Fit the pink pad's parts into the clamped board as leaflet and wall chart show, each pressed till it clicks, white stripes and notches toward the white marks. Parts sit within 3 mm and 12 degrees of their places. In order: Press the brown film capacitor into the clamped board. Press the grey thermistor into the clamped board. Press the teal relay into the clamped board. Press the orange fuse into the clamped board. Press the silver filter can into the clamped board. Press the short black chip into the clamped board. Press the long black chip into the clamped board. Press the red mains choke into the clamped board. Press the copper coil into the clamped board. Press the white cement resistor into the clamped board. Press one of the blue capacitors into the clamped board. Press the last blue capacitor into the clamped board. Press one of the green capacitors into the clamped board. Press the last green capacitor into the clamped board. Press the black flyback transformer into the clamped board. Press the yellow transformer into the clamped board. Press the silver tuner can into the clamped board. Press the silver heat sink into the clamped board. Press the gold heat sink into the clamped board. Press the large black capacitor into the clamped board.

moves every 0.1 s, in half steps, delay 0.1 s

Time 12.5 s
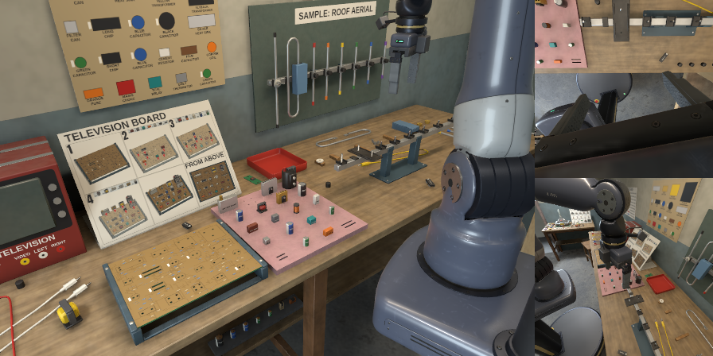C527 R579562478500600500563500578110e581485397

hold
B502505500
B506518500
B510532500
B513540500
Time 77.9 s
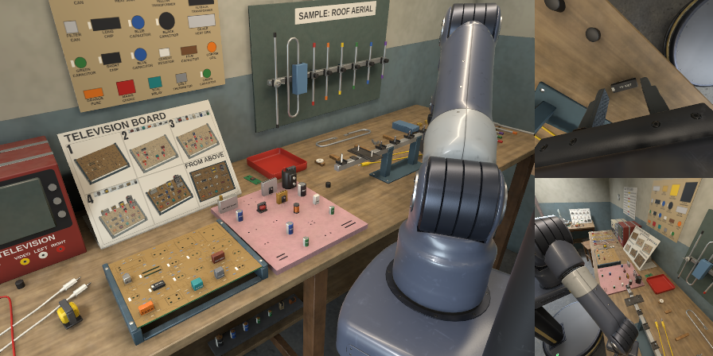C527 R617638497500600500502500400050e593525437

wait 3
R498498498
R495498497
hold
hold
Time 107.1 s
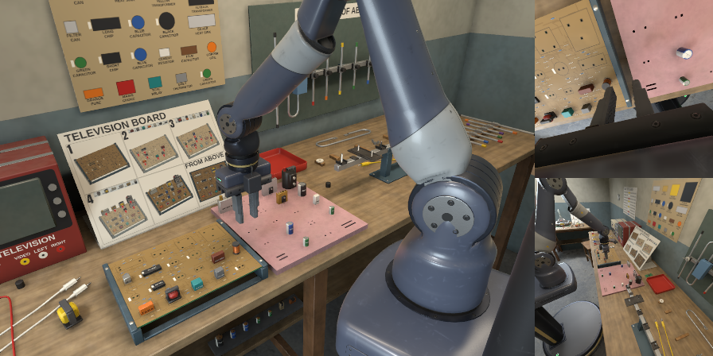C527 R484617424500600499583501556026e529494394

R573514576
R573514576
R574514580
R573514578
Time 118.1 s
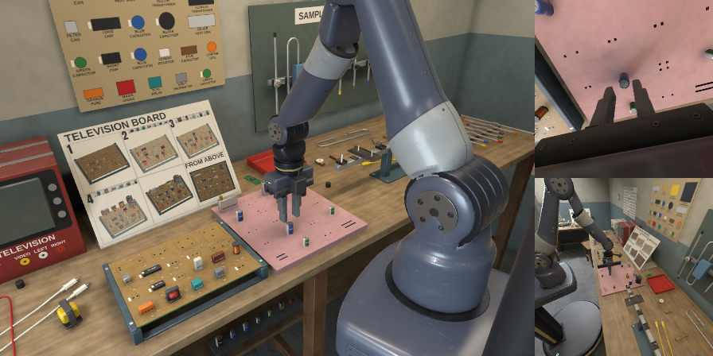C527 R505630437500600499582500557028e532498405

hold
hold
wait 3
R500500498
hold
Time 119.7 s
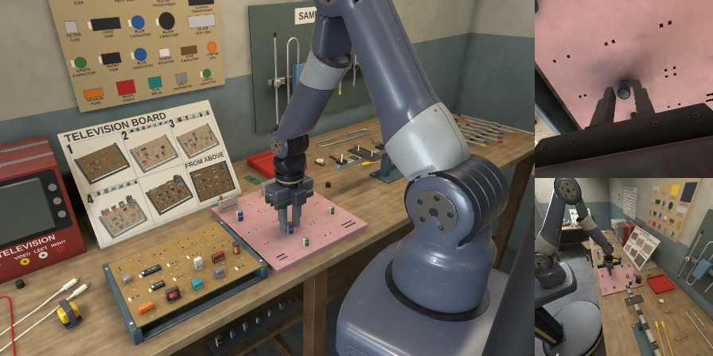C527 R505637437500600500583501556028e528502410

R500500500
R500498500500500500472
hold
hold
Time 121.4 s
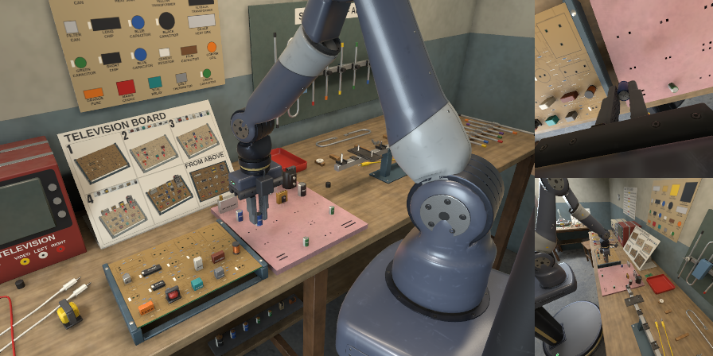C527 R482620420500600500583500556016e524496391

R417494441
R417494441
R417496441
R419496443
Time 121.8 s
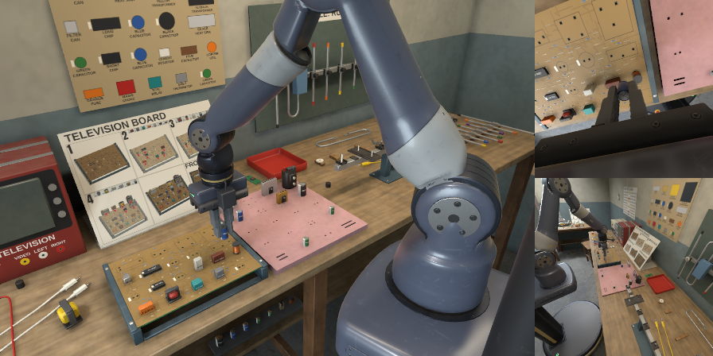C527 R464619407500600500583500556016e515499385

R422504444
R429514449
R453532466
R480544484
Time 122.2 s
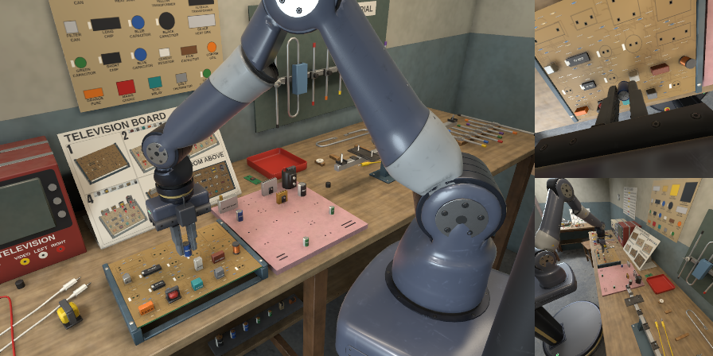C527 R447621395500600500582500557016e505506381

R495538495
R500524500
R502512502
R504502501
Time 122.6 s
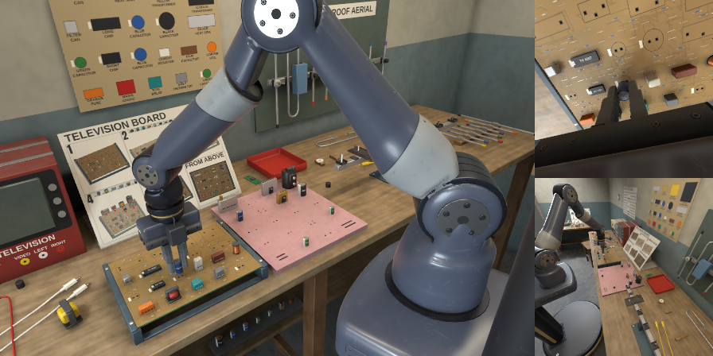C527 R445629394500600500583500557016e502509381

hold
hold
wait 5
R504502501
R502506502
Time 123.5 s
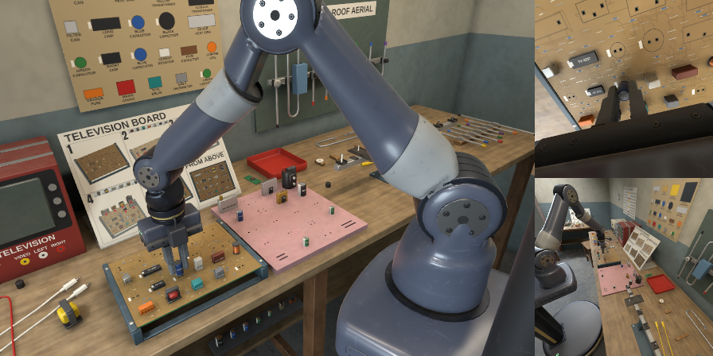C527 R446629394500600500583500557016e502509381

R502506502
R502506502
R502506502
R502508500
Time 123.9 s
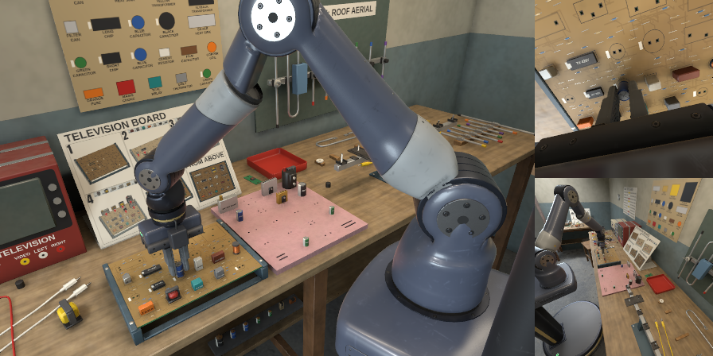C527 R446631395500600500583500556016e501510382

R502506500
R504504499
hold
R504500501
R504498501
hold
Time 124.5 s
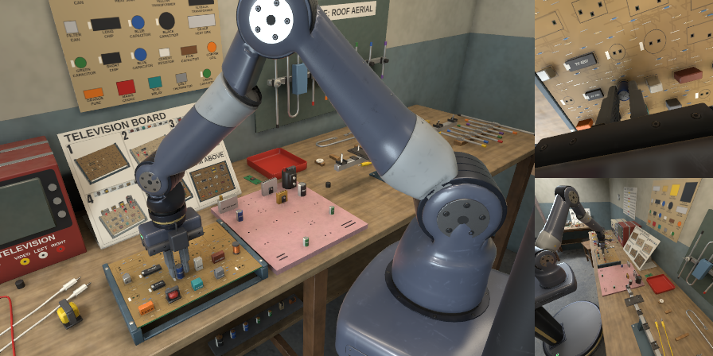C527 R446632394500600500583500556016e501510382

hold
R504498501500500500514
R504498501500500500512
hold
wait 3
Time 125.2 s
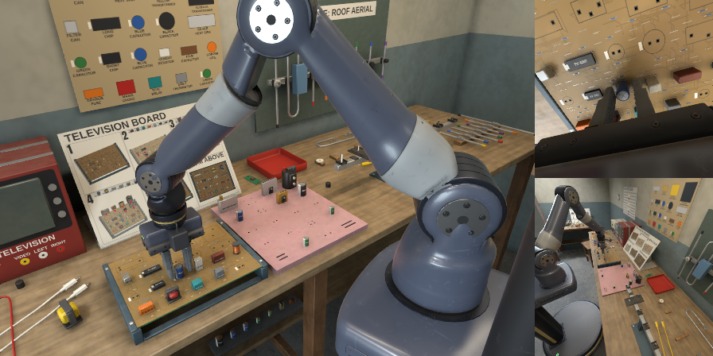C527 R446632395500600500583500556028e501510382

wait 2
R500474500
R502448502
R507428511
R514424526
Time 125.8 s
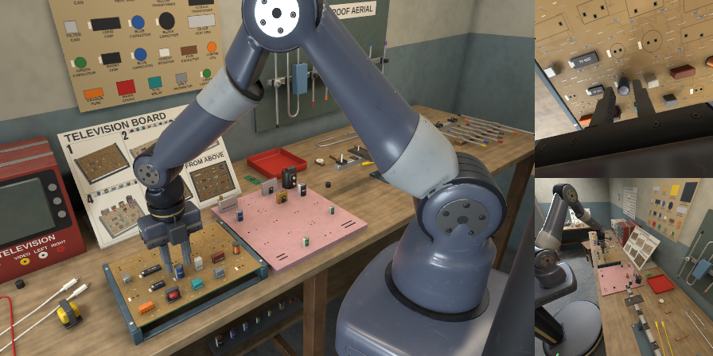C527 R446624395500600500582500557028e506505381

R527456555
R541492581
R546512592
R546516594
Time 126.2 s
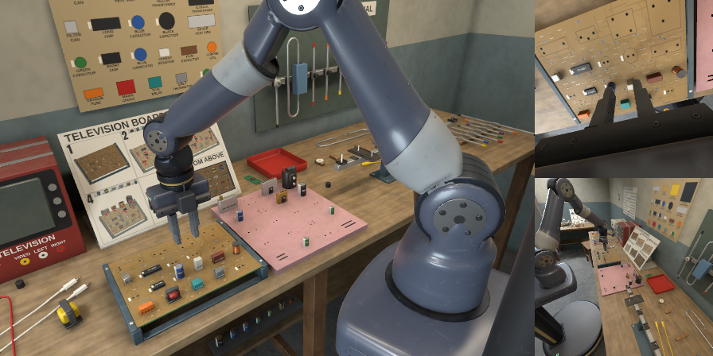C527 R452617408500600499583501557028e512502388

R546518594
R549518596
R546516594
R546516592
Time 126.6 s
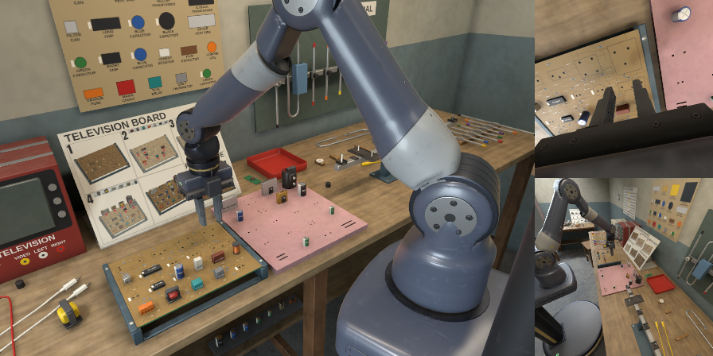C527 R462621429500600499582501557028e514505399

R545516590
R542518585
R534522568
R525526548
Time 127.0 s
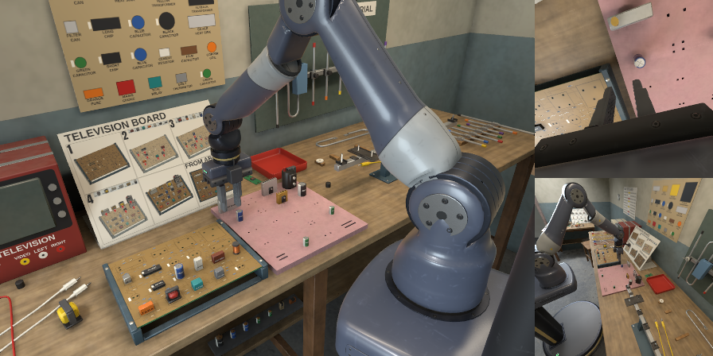C527 R471625448500600499582501557028e517509409

R514526526
R506522507
R502510498
R502502498
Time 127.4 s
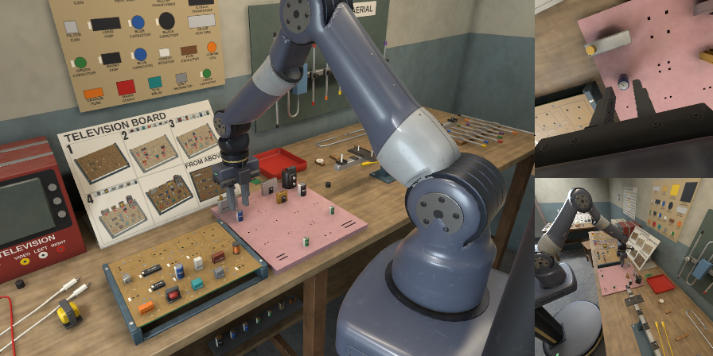C527 R473631453500600499582501557028e516512412

hold
hold
R500510500
R500520500
R502524500
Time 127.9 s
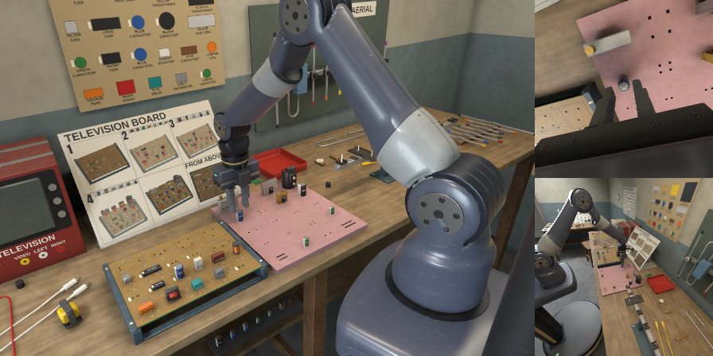C527 R473632453500600499583501557028e515513413

R502524500
R502518500
R502508500
hold
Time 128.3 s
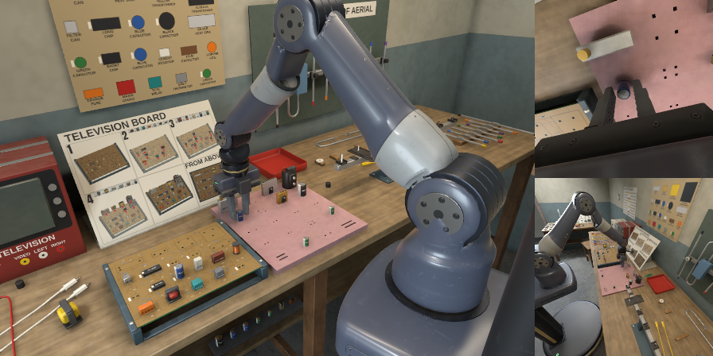C527 R473637453500600500583501556028e514515415

R502500500
R502500500500500500472
hold
hold
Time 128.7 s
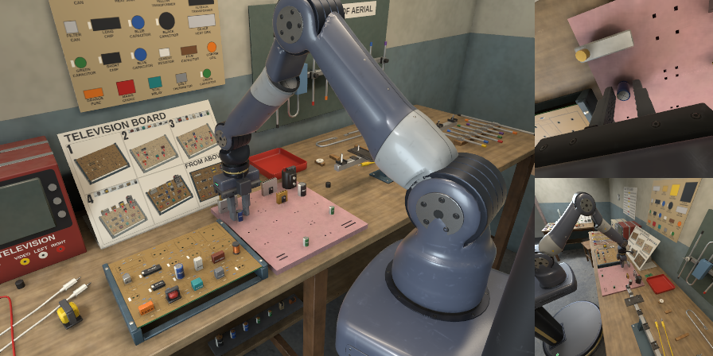C527 R473637453500600499583500556021e514516415

hold
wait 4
R500498498
hold
R502498498
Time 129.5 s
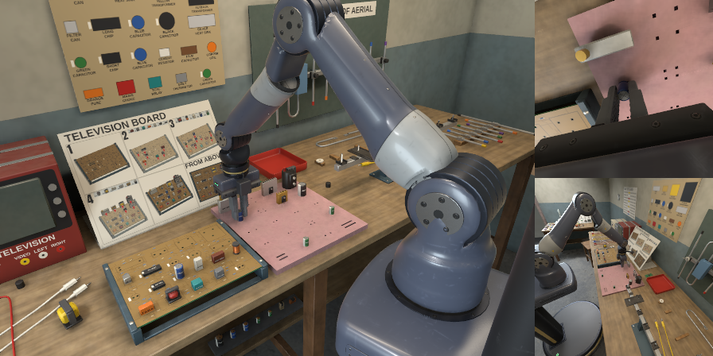C527 R473637453500600499583500556016e513516415

hold
hold
R502476500
R499452496
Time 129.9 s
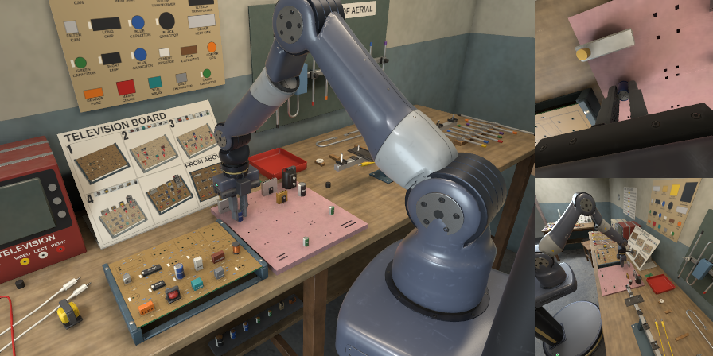C527 R473635453500600500583500556016e514514414

R486444476
R469450454
R454466433
R447486420
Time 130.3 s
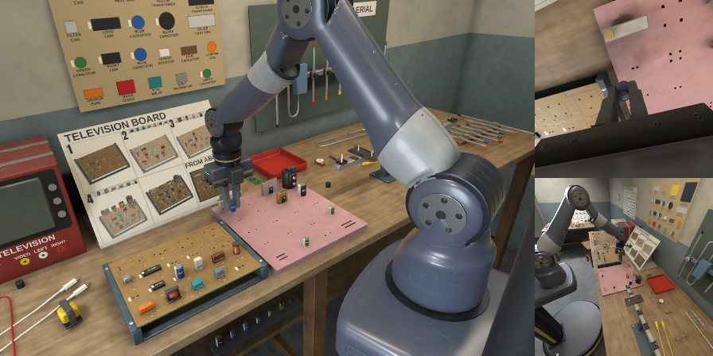C527 R466625444500600500583500556016e514509406

R441494413
R439496413
R440496415
R442496417
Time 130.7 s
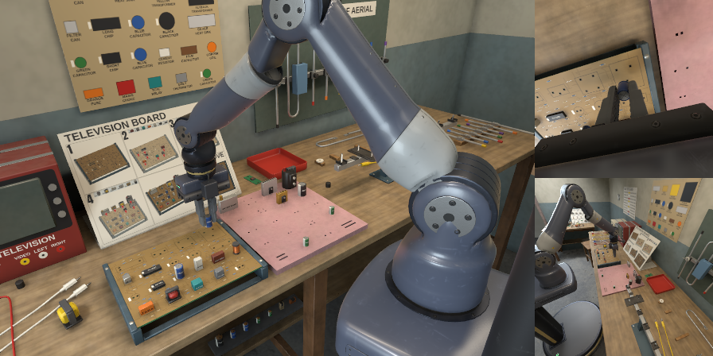C527 R453624425500600500583500556016e508509396

R444496416
R447498422
R459506438
R471514455
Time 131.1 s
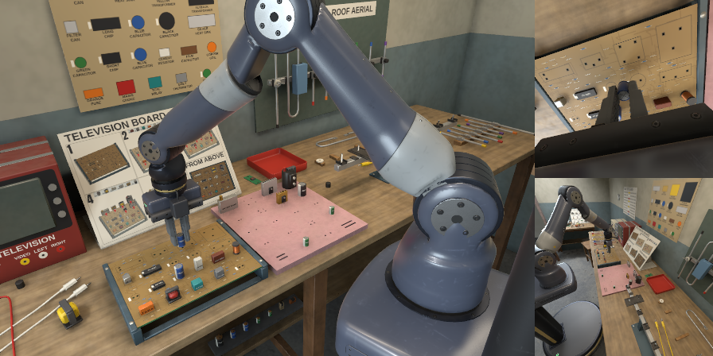C527 R442625408500600500583500556016e502511388

R486520476
R497520495
R502512502
R502502502
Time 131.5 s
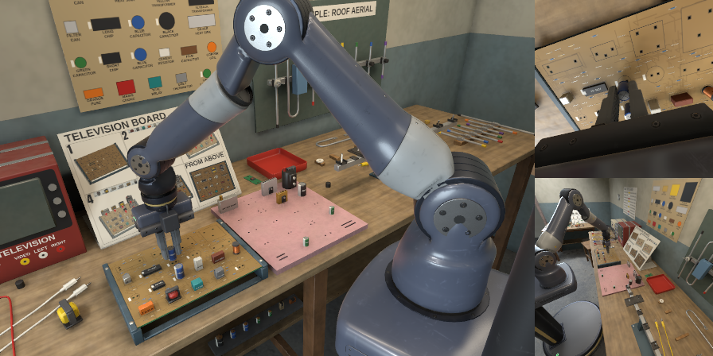C527 R440629405500600500583500556016e499513387

hold
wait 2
R504502501
R504506501
R504508501
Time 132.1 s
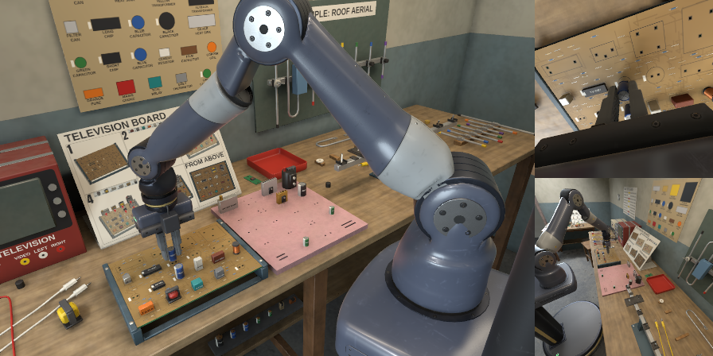C527 R440629405500600500582500557016e499514387

R502508502
R502506500
R502506500
R502506500
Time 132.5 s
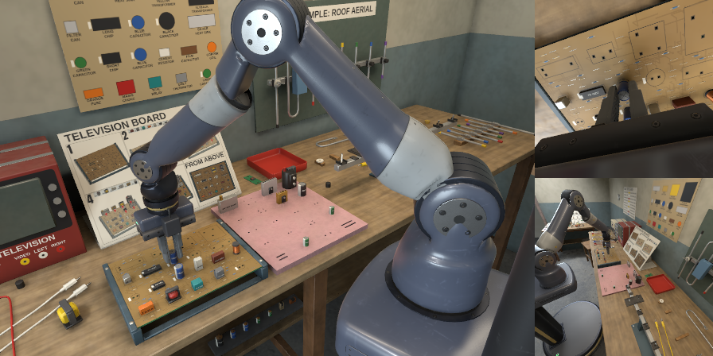C527 R440631405500600500583500556016e498515387

hold
hold
R504500499
R504498499
hold
R504496499
hold
hold
R502498500
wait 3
R502498500500500500515
R504498499500500500512
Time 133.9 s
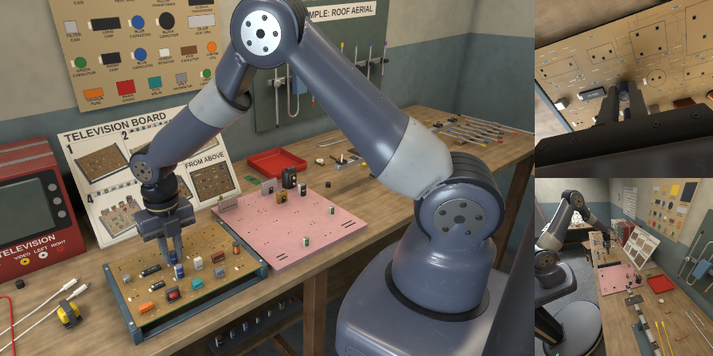C527 R440632405500600500583500556016e498515387

hold
hold
hold
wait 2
R502472502
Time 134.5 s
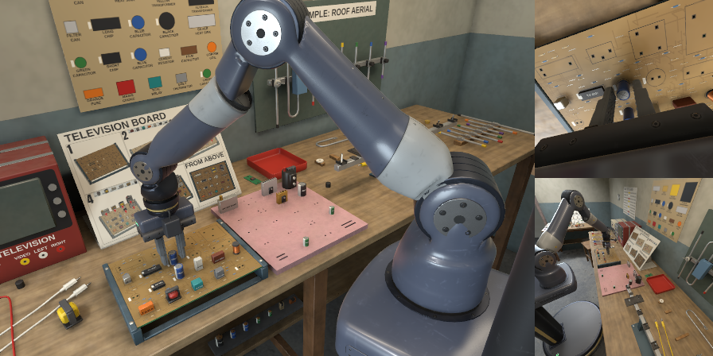C527 R440632405500600500583500557028e498515387

R504444501
R516426509
R535426519500500500496
R563456535
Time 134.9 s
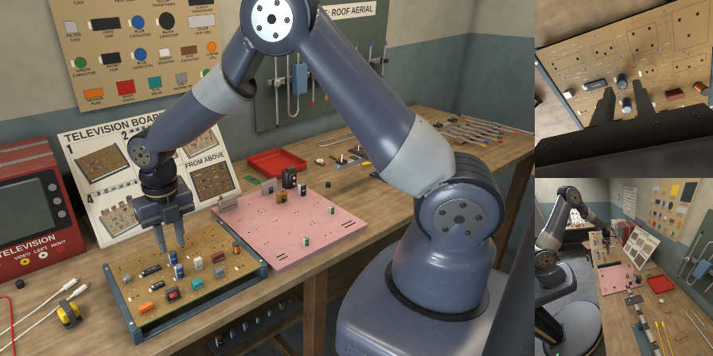C527 R442619407500600500582500557028e506506386

R588490545
R600508553
R600512553
R598512551
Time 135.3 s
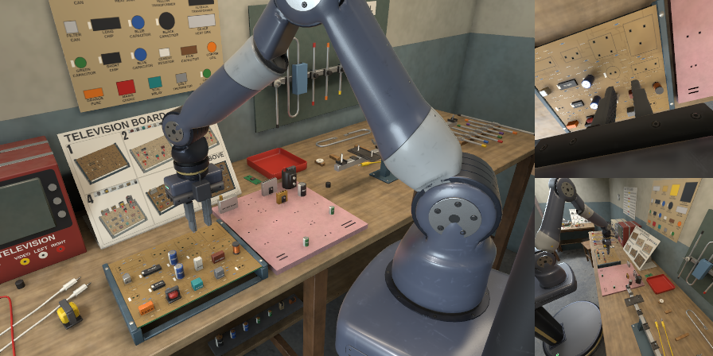C527 R461617417500600499583501557024e517500391

R602512552
R600512551
R600512551
R598512551
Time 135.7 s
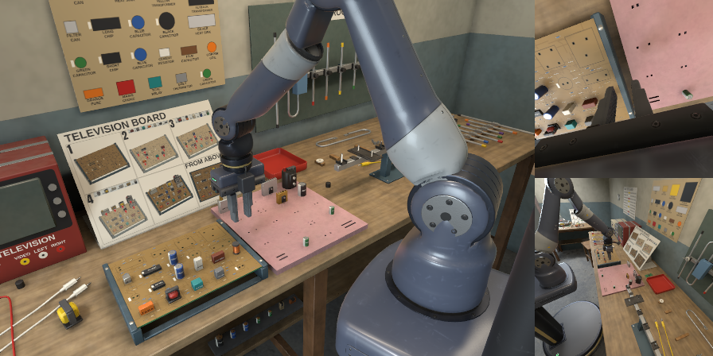C527 R482620428499600499582501557024e526497397

R598512553
R598512553
R598512551
R598512551
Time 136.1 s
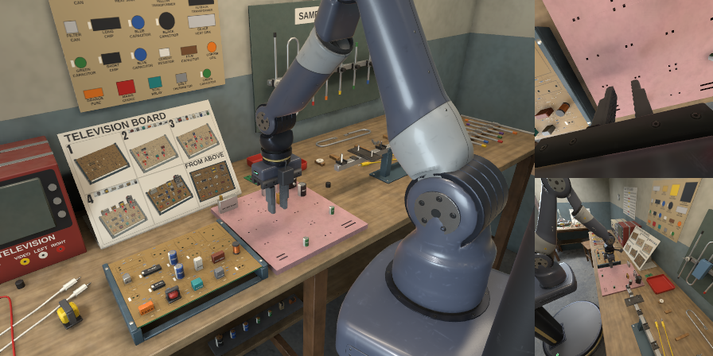C527 R504623440499600499583501556024e536496404

R598512551
R598512551
R594514550
R575518540
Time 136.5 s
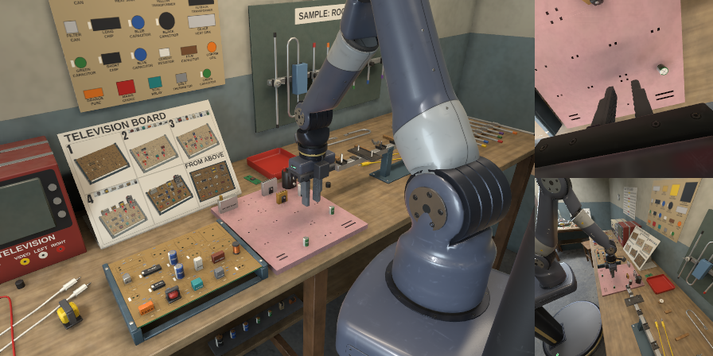C527 R524626451499600499583501556024e545497411

R556524530
R531526518
R510524506
R500514500
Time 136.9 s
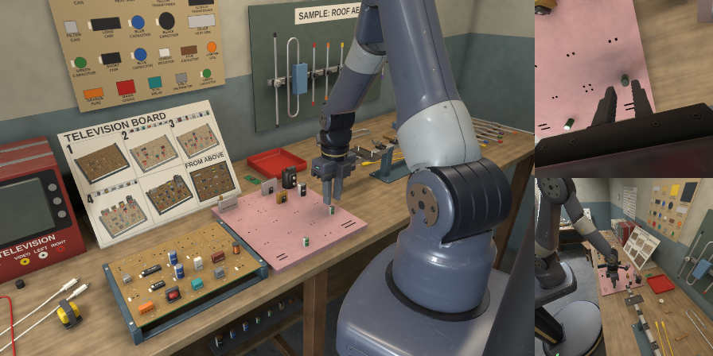C527 R535631457499600499583501557024e548500417

hold
hold
hold
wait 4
R500510500
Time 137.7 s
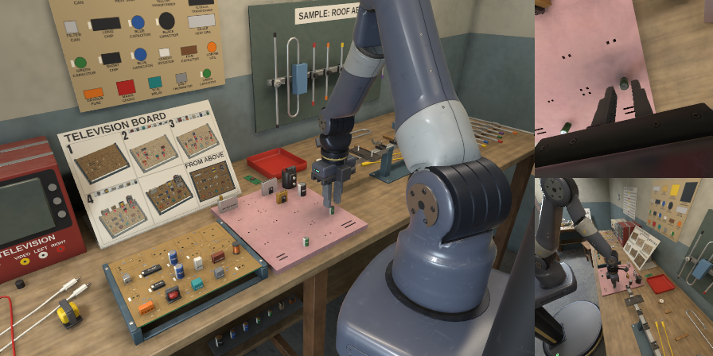C527 R534633457500600500583500556024e547501418

R500520500
R500524498500498500500
R502522498
R502516500500500500500
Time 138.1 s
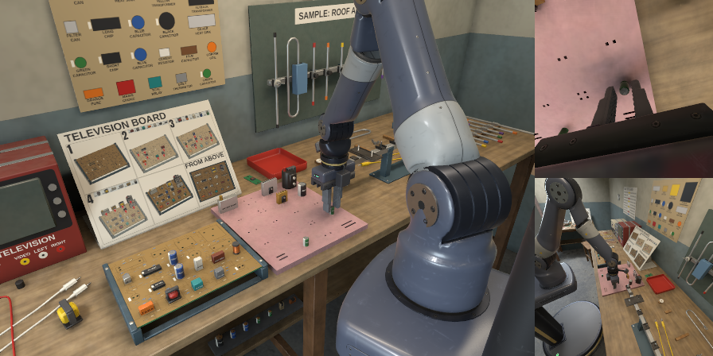C527 R534637457500600500582500557024e546504421

R500510500
hold
hold
R502498500500500500476
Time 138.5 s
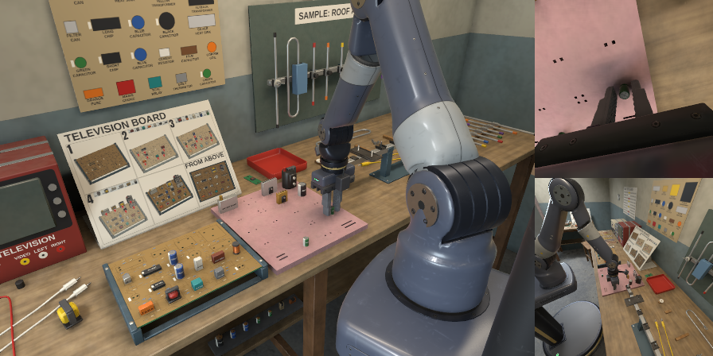C527 R534639457500600500582500557024e546505422

hold
hold
hold
hold
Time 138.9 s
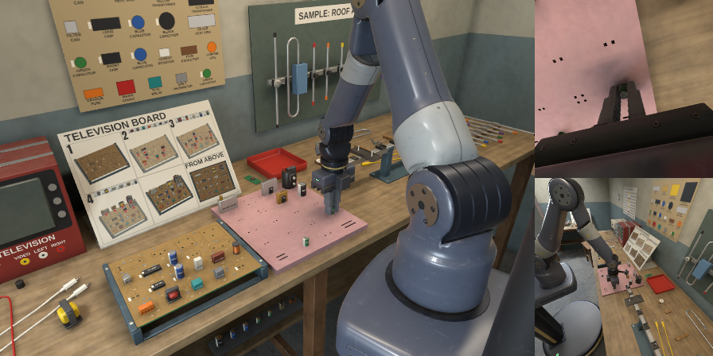C527 R534639457500600499582500557012e546505422

hold
R500474498
R492450492
R468448466
R439462440
R426478427
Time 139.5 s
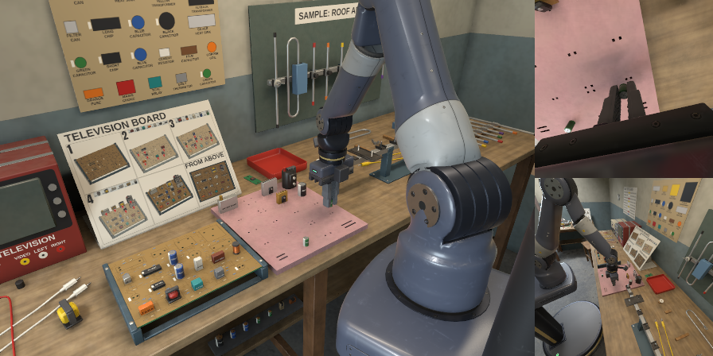C527 R529630452500600500582500557012e544498412

R423490423
R421494422
R418494420
R418496420
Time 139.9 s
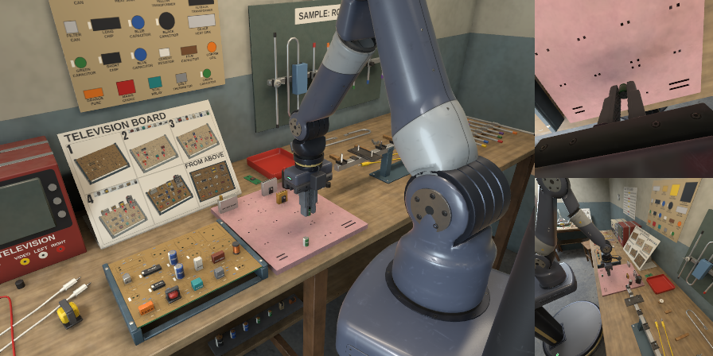C527 R512627436501600500582499557012e536495401

R420496420
R420496420
R421494422
R421496424
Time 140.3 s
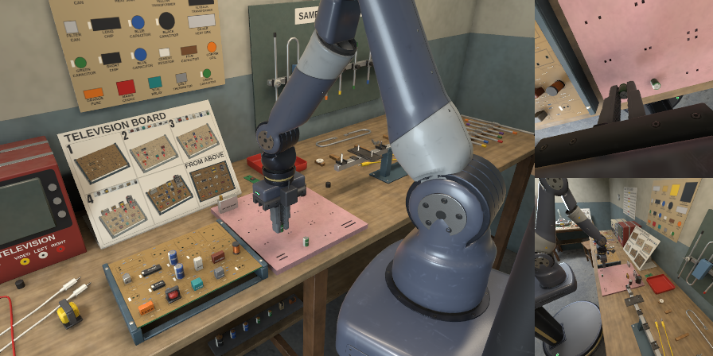C527 R495626418501600500582499557012e527495392

R424498427
R436506437
R450514450
R469520470
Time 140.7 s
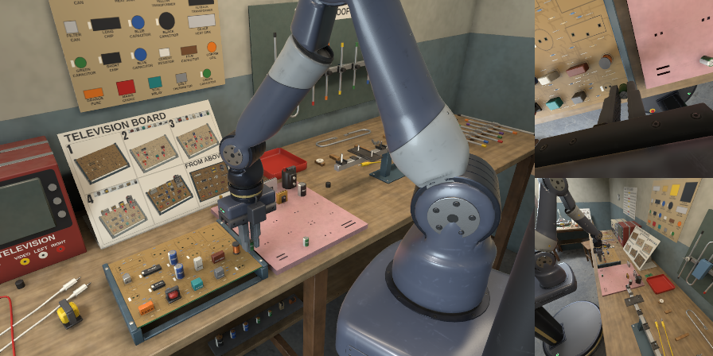C527 R480627403501600500582499557012e519497385

R487522489
R500512498
hold
hold
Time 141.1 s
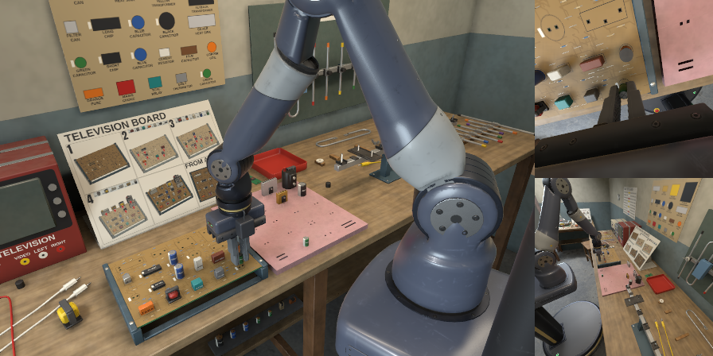C527 R477630400500600500582500557012e516499385

hold
hold
hold
R502500502
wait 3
R502502502
R502508502
R502510500
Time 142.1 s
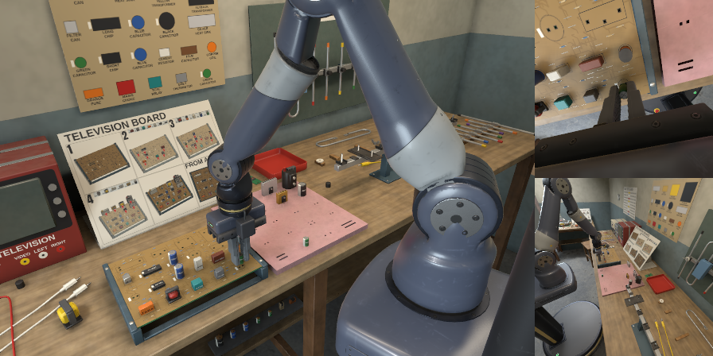C527 R477631401500600500582500557012e515499386

R502508500
R502506500
R502506500
R502506500
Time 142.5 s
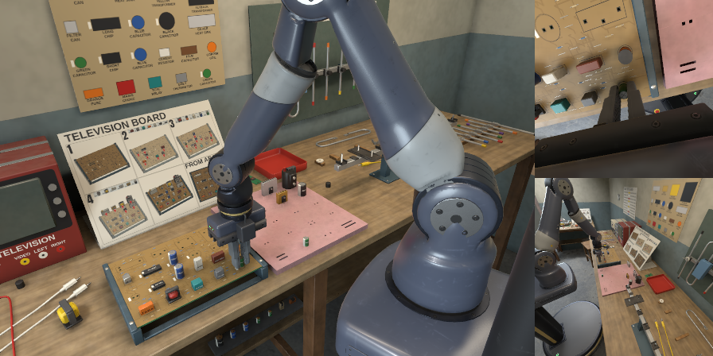C527 R477633401500600500582500557012e514500386

R502506500
R502502500
R502500500
hold
R502498500
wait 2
R502498502500500500514
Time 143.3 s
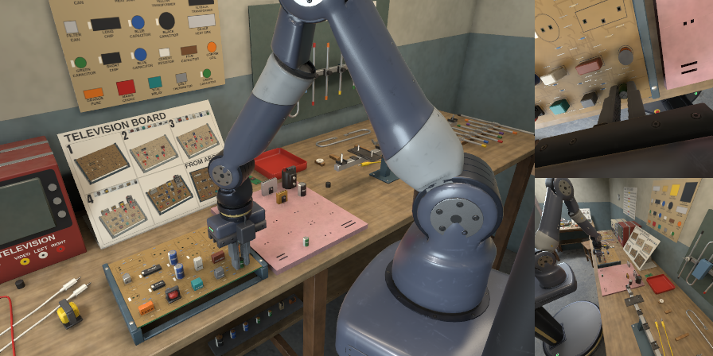C527 R477633401500600500582500557012e514500386

R502498502500500500512
hold
hold
hold
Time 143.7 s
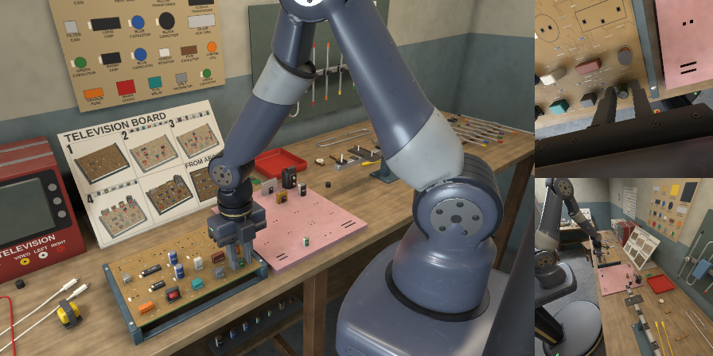C527 R477633401500600500582500557024e514500386

hold
R502474500
R504450501
R518436508
R535440521
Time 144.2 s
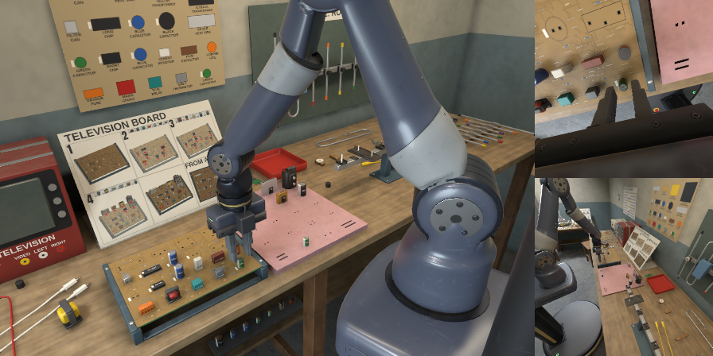C527 R478624401500600500582500557024e521495384

R560468538
R579502550
R589520556
R591522555
